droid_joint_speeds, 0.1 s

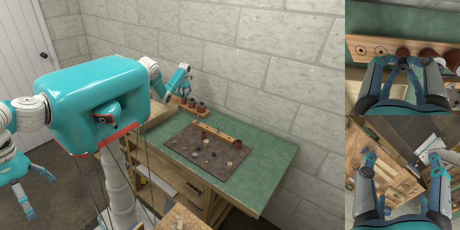R joints 85 105 -59 127 115 -101 -43, 298 -379 454, 1 -9 -100, 2 100 -9, 126, tips 0 -73 123, 72 0 123, 0 72 123, -72 0 123. L joints -13 28 99 86 10 -114 132, -94 742 104, 1 1 -100, 65 76 1, 31, tips 0 22 123, 22 0 123, 0 -23 123, -23 0 123. Torso joints 626. Base. Camera 775 -360 901, -55 61 -58, 75 66 -1

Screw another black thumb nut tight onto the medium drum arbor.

[0.00, 0.01, 0.00, 0.01, 0.00, 0.00, 0.00, 0.00, 0.000, 0.000, 0.000, 0.000, 0.000, 0.000, 0.000, 0.000, 0.000, 0.000, 0.000, 0.000, 0.00, 0.00, 0.00, 0.00, 0.00, 0.00, 0.00, 0.82, 0.000, -0.010, 0.000, -0.010, 0.000, 0.000, 0.000, 0.010, 0.000, 0.010, 0.000, 0.000, 0.000, 0.000, 0.000, 0.00]
